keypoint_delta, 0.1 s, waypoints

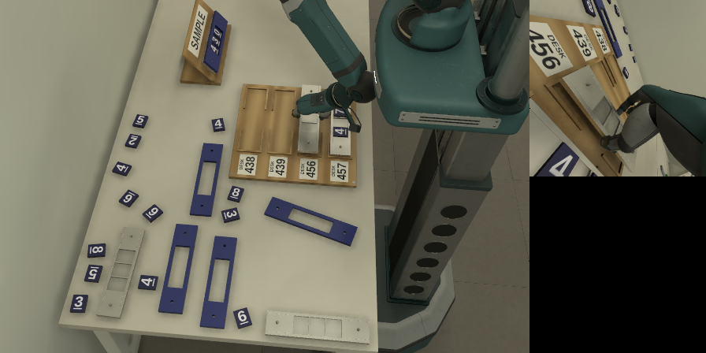R 126 1161 1029, 3 91 42, -100 0 7, 31, tips 16 16 124, 15 79 125, 6 45 63. Base. Camera 1989, 0 81 58, 100 0 0

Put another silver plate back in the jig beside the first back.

R504502502487500502516500501t500517497i502483497m500500500 B500500500
